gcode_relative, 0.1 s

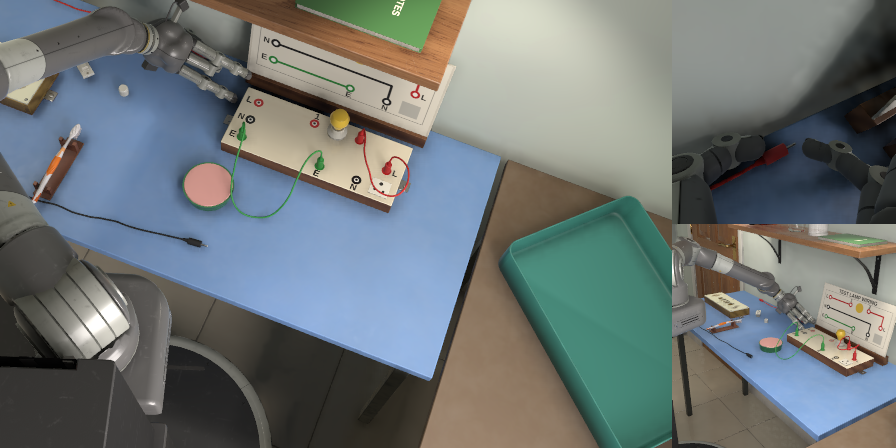R 782 -104 13, 41 -60 -69, -75 -65 12, 38, tips 0 -32 158, 30 125 157, 0 30 160, -30 124 157. Base. Camera -256 -244 1410, 42 -9 -90, 1 -99 11

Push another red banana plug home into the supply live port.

G91 G1 X-6.0 Y2.6 Z-0.2 A0.0 B0.0 C0.0 S38.6
